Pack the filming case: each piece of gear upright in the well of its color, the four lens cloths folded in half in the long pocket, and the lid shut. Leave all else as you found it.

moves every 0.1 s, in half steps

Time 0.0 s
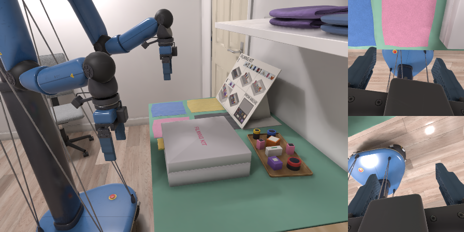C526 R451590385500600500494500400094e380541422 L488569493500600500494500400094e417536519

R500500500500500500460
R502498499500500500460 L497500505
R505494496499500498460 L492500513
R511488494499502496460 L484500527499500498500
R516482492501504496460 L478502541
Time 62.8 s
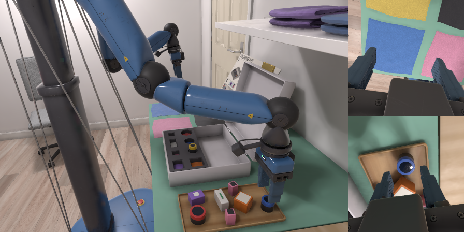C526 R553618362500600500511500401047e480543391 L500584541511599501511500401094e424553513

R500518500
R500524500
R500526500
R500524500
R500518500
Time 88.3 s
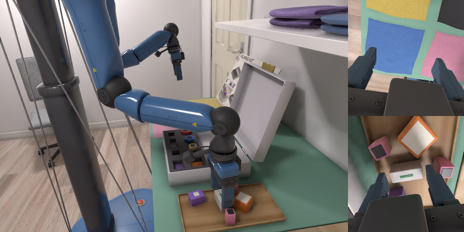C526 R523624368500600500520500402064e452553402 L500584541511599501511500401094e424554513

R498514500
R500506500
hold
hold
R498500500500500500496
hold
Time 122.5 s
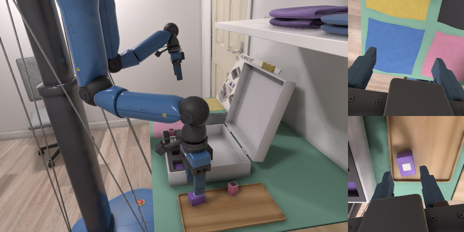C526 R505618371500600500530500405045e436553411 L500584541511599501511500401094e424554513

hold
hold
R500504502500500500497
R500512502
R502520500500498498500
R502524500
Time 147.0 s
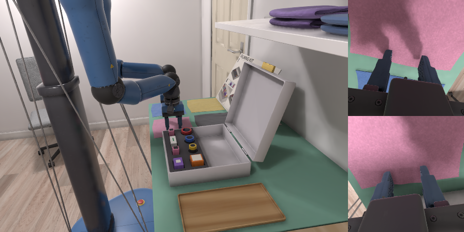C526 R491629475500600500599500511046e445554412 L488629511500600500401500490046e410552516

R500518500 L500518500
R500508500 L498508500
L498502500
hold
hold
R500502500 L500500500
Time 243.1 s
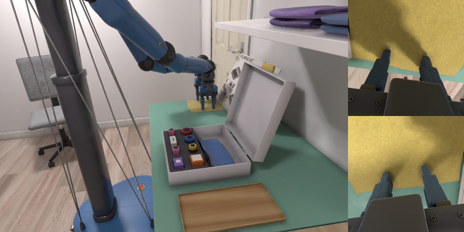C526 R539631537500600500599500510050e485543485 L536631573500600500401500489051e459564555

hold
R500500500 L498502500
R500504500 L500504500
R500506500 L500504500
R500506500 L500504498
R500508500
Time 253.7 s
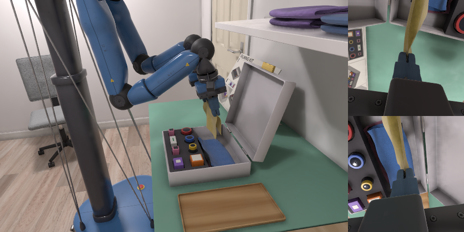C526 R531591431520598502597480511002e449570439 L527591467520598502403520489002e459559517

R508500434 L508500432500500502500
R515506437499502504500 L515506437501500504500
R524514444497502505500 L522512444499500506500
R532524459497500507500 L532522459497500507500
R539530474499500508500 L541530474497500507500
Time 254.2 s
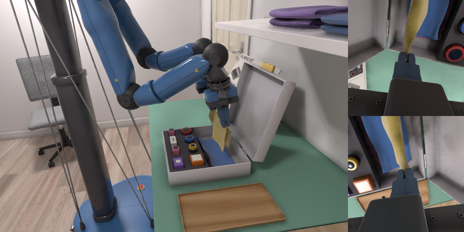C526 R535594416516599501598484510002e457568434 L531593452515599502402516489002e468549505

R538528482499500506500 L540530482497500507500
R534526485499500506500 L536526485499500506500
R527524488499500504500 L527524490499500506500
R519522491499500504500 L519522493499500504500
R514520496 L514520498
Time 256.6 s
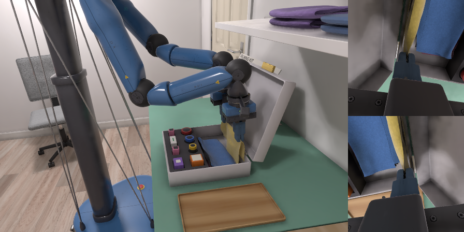C526 R547606411507600500599493511002e467566432 L543606447508600501401508489002e479536499

R490500499 L490500499
R488502500502500502500 L488502500
R484502498 L484504498500502502500
R481504497 L482504499
R477506497 L478506499
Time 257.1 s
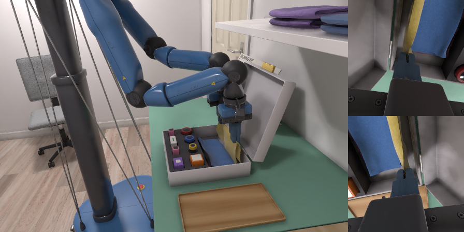C526 R543606411507600501599493511002e464567432 L539606447507600501401507490002e476539500

R478510499 L478510499
R478514499 L477514497
R479518497 L477518497
R479518497 L480518499
R480520499 L482518499
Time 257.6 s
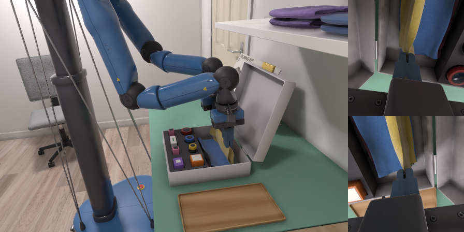C526 R537610410507600501599493511002e458568433 L533610446507600501401507490002e472544501

R482518499 L482520499
R480518499 L480520499
R480518499 L480520499
R479520497 L479520497
R479520497 L481518497
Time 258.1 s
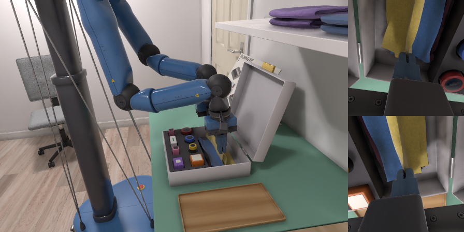C526 R531616410507600501599493511002e453569435 L527616445507600501401507490002e469547502

R482520499 L482518499
R482518499 L480520499
R482518499 L482518499
R482516499 L484516498
R486514498500500502500 L486514498500500502500
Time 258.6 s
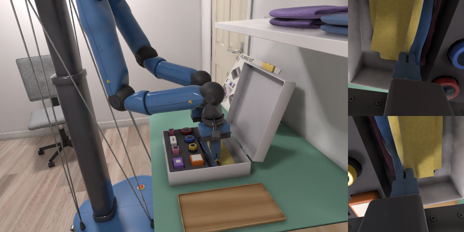C526 R526621409507600501599493511002e448570436 L523621445507600501401507490002e466549503

R488512498 L488512500
R490510499 L490508499500500502500
R492508499498500502500 L492508499
L494506501
R496502501 L496502501
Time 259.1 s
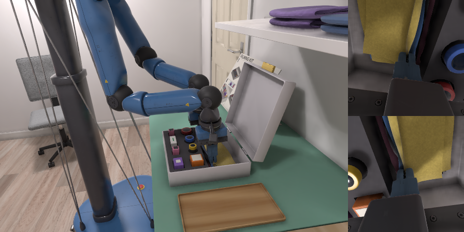C526 R524624409505600501599495511002e446570437 L520624445505600501401506490002e465549503

hold
hold
L500500500
hold
R500500500500500500513 L500500500500500500513
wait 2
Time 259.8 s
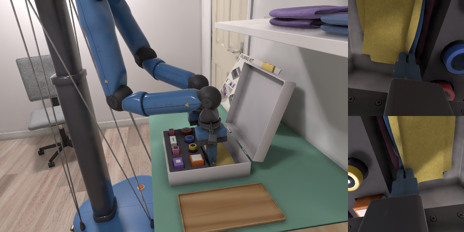C526 R524624409505600501599495511004e446570437 L520624445505600501401506490010e465549503

hold
hold
hold
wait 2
R500492500 L498492500
R498484500 L498484500500500502500
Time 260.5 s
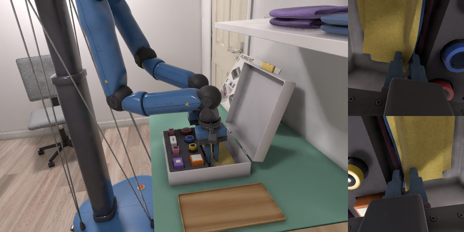C526 R524623409505600501599495511015e446570437 L520623445505600501401505490015e465549503

R498474500500500502500 L498474500
R498466500501500504500 L500464500498500502500
R502460500501500504500 L500460500499500504500
R504458499499500504500 L504460499501500506500
R506460501499500504500 L508460499
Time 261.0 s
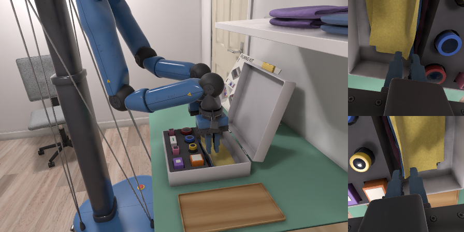C526 R524613409502600500599498511015e449570436 L520613445502600501401502490015e465549503

R508464501501500504500 L508462501501500504500
R506472501501500504500 L504472501
R502480502 L504482501
R500490500 L502490500
hold
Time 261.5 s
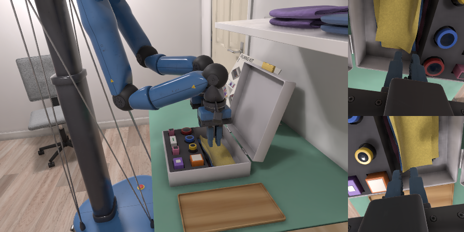C526 R525607409500600500599500511015e452569435 L521608445500600501401500490015e467548503

hold
hold
B500497500
B500489500
B500477500
L499502494500500502500 B501467500
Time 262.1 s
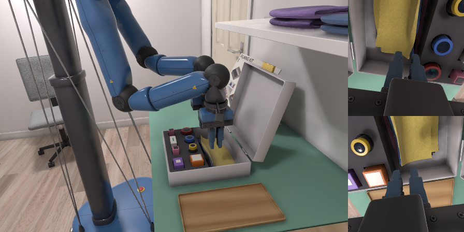C526 R526607404500600500599500511015e453569430 L522607439500600500401500490015e467548498

B501459500
B501455499
L502500498 B500456499
B501461500
B501469501
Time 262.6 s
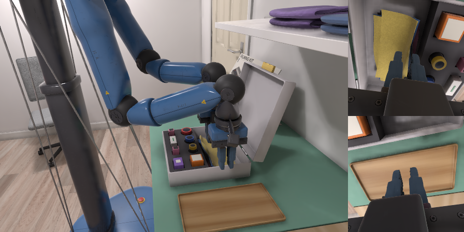C526 R529608379500600501599500511015e456569407 L525608414499600501401500490015e471548475

B500480500
B500491500
hold
hold
hold
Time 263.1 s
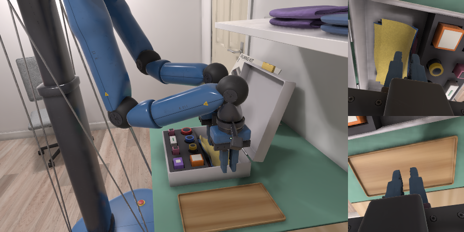C526 R529607376500600500599500511015e457569402 L526608412499600500401500490015e471548470

hold
hold
hold
hold
hold
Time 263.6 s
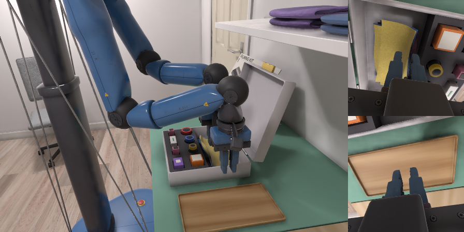C526 R529608376500600500599500511015e457569402 L526608411499600501401500490015e471548470

hold
R500490500e500492500 L500490500e500492500
R500476500e500476500 L500476500e500476500
R500460500e500462500 L500460498e500462500
R498450500e502458500 L498452500e500458500
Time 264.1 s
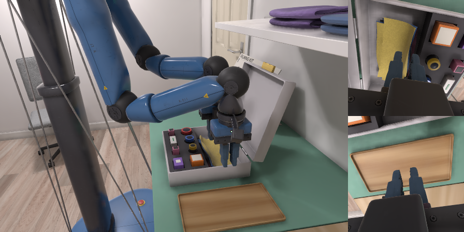C526 R529602376500600500599500511015e457565402 L526602411499600501401500490015e471543470

R498450500e502458500 L498450500e500460500
R500456500e502460500 L500456502e500460500
R500462500e500460500 L500460500e500460500
R500470500e498460500 L500470500e500460500
Re496474501 L500486500e500474500
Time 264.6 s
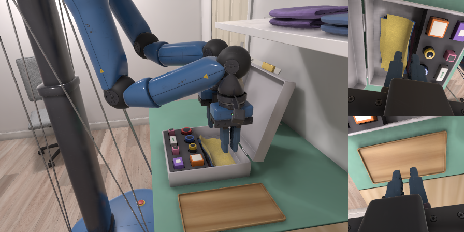C526 R529591376500600500599500511015e457553402 L526591412499600501401500490015e471532470

hold
hold
hold
hold
R500498502500502500500 L499498504
R498496502502504500500 L496498511500498500500
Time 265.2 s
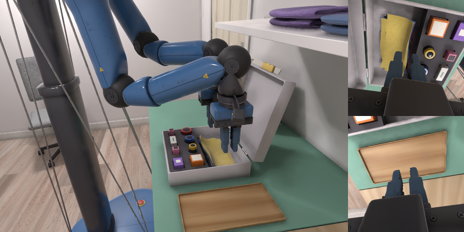C526 R529591376500600500599500510015e456552402 L526591412499600501401500490015e471531470

R499496504502506500500 L496498517500496500500
R499498504502508500500 L497498519500496500500
R499498506502510500500 L493500523500496500500
R499496506504512499500 L494498529500496500500
R499496508504514499500 L493498535500494500500
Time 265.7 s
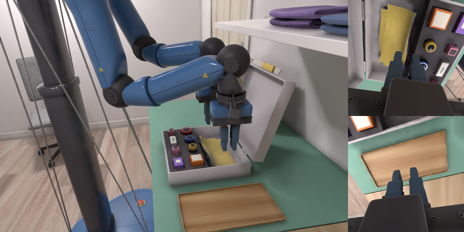C526 R529590377500600503600499502015e456552402 L524590418500600500401500486015e468536475

R497496509504516499500 L490498540500492500500
R496496511506520499500 L489498546500492500500
R498494512506524499500 L488498554500490500500
R498494514508526499500 L487498561500488500500
R498494514508528497540 L483498565500488500500
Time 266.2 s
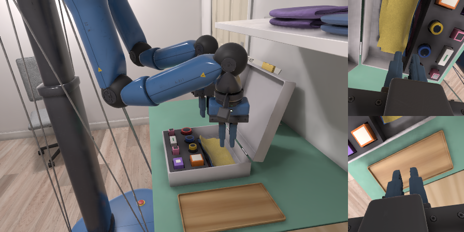C526 R529589380502600508598499482015e455553402 L521590431500600500403500477015e462543485

R498492516508530497540 L484496571502488500500
R497492519510530499540 L483496575502486500500
R499490522512530496540 L481498578500486500500
R502488524511532492540 L482498580500486500540
R506484529513530490540 L482496580500486500540
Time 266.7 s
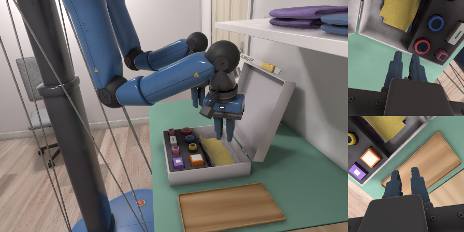C526 R528586386510598516588498453026e451553403 L516589452500600500406500465015e453549498

R512480537514528486540 L482496580502486500540
R514476540515526482540 L482498582502486502540
R516474540515526480539 L482498580500484502540
R516476540515526480500 L479500578500484500540
R516476540515524480500 L480500580502486500540
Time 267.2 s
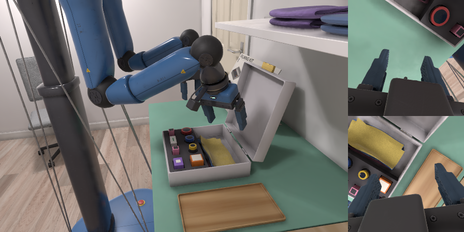C526 R532580397531592524573493432094e443554407 L511588474500600499412500452055e442553508

R516474538515524480500 L480500580502486500539
R518474538515524480500 L480500580500484500500
R518474538513524480500 L478500580500484500500
R516474538513526480500 L478500580502486500500
R516474538515526480500 L479500578502486500500
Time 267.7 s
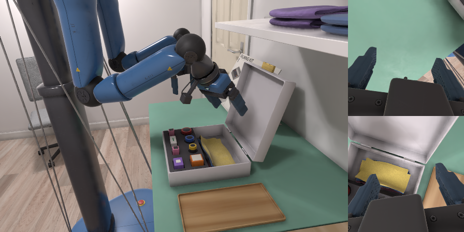C526 R537573407554581525553491415094e432553409 L505588497500600499420500440094e431554514

R516474538515524480500 L479500578502486500500
R516472536515524480500 L480500580502486502500
R516472536515524480500 L480500580502484502500
R517472536515524480500 L479500578502484500500
R521470535513522478500 L481500576500486500500
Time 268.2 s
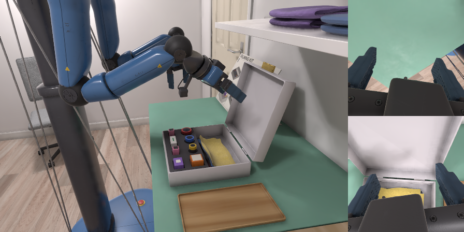C526 R541566417571567521532495405094e423552407 L500588517500600500429500430094e423553513

R529466534511520478500 L482500571500488500500
R542462534511516478500 L484500567502488500500
R547462531507512479500 L485500561502488500500
R549462527503508481500 L486500557502490502500
R544466524504506485500 L489500550502492502500
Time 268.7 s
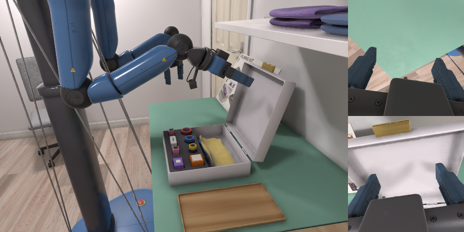C526 R551557426586549514516499401094e427552404 L495588535500600499437500422094e423553511

R537472519502504488500 L490500542502492500500
R531476516502504488500 L491498536502492500500
R526478512500504490500 L492498529500494500500
R520482509501502492500 L493500523500496500500
R518486509501502494500 L495500519
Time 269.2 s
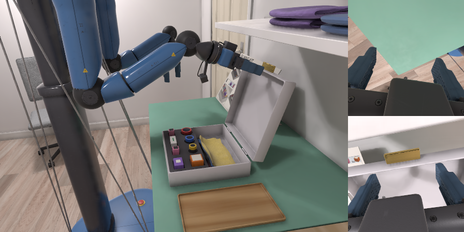C526 R561549431592538511512500401094e435553405 L492588546500600500443500418094e424553511

R513490508501502496500 L496500517502498500500
R511490506501500496500 L496500513500496500500
L497498507
R502498500
hold
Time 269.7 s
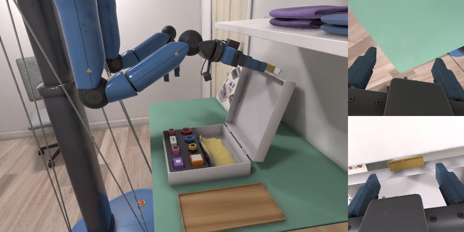C526 R564547432593536511511500401094e437554405 L492588549500600500445500417094e425554511

L500500500
hold
hold
L500500498
R500500498 L502500498
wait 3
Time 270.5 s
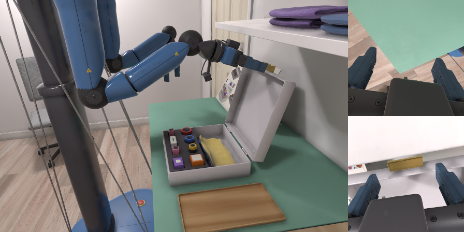C526 R564547432593536511511500401094e437554405 L492588548500600500445500417094e425554511

R504500501
R508502501
R516502502
R523502503
R527502504
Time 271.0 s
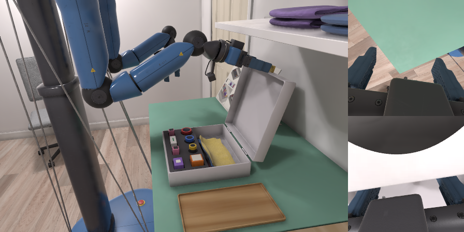C526 R568548432593536510511500401094e440554406 L492588549500600500445500417094e425554511

R527504504
R525504502500502500500
R523502503
R518500501
R512502500
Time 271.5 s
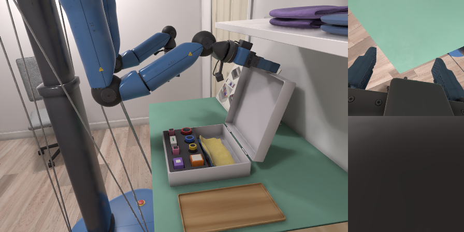C526 R574549433593536510510500401094e446554408 L492588549500600500445500417094e425554511

hold
hold
hold
R500498500500500500497
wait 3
R500500500500500500497
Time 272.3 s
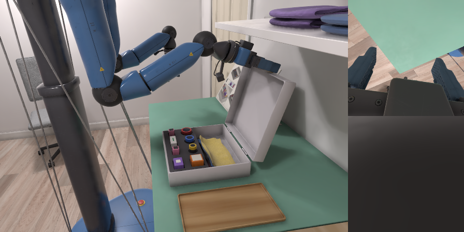C526 R575549433593536510510500401091e447554408 L492588549500600500445500417094e425554511

hold
R498500500500500500497
hold
R500500500500500500497
hold
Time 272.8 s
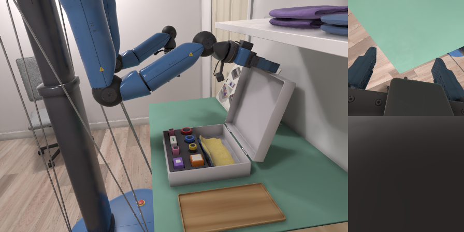C526 R574549433593536510510500401082e447554408 L492588549500600500445500417094e425554511

R500498500500500500497
hold
R500500500500500500497
R500500500
R500500500500500500497
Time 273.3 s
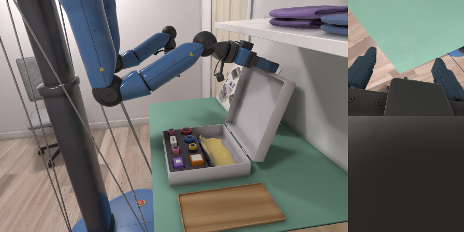C526 R574549433593536510510500401076e447554408 L492588549500600500445500417094e425554511

hold
R500500500500500500497
hold
R500498500500500500497
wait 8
R500496498
hold
hold
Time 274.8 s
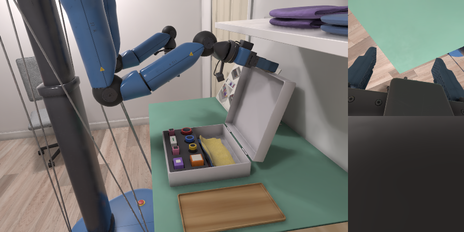C526 R575549433593536510510500401070e447554408 L492588549500600500445500417094e425554511

R496496499
R492494499
R488494498
R486492498
R481492497
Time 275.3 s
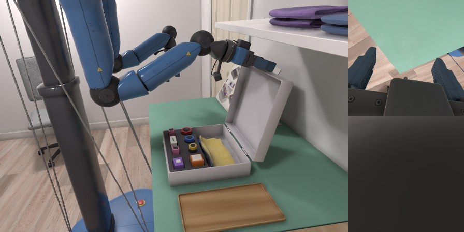C526 R572548433593536510511500401070e445554407 L492588549500600500445500417094e425554511

R477492495
R471490496
R465490495498502502500
R461492494499502504500
R457492494499500506500
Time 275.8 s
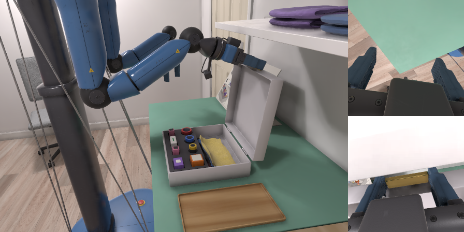C526 R564546432592537510511500401070e438554406 L492588549500600500445500417094e425553511

R453494495499500508500
R450496493499500508500
R450498493499500508500
R450500493497502509500
R451502495499502508497
